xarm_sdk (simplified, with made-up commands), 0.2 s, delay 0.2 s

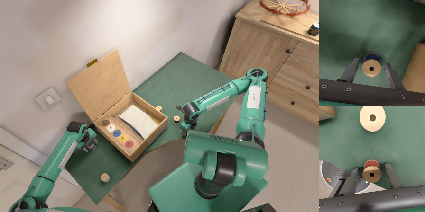R 371 -234 28, -1 0 -100, 24 -97 0, 58. L 611 287 27, 0 0 -100, 25 -97 0, 57. Base. Camera 29 182 1019, 48 -31 -82, -57 -82 -2
right.set_servo_cartesian([370.6, -233.8, 28.0, -180.0, 0.6, 14.1])
right.set_gripper_position(449)
left.set_servo_cartesian([611.2, 287.1, 27.3, 179.8, -0.1, 14.3])
left.set_gripper_position(440)
base.move(0.0, 0.0, 0.0)

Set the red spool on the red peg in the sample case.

right.set_servo_cartesian([369.8, -233.5, 26.6, -180.0, 0.5, 14.1])
right.set_gripper_position(403)
left.set_servo_cartesian([611.3, 287.1, 25.9, 179.8, -0.1, 14.2])
left.set_gripper_position(393)
